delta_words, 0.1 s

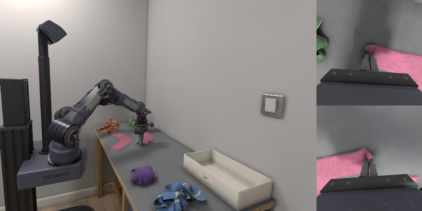R -106 453 1250, 0 100 0, -42 0 -91, 3. L -118 453 1575, 12 99 7, 53 -1 -85, 4. Base. Camera 1231, 1 14 99, 100 -4 0

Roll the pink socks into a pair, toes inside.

R left 2 up 23 near 3 tipaway 2 ccw 1 tipright 1 close 3 L left 4 up 23 near 6 tipnear 2 ccw 1 tipright 1 close 3 B500500500
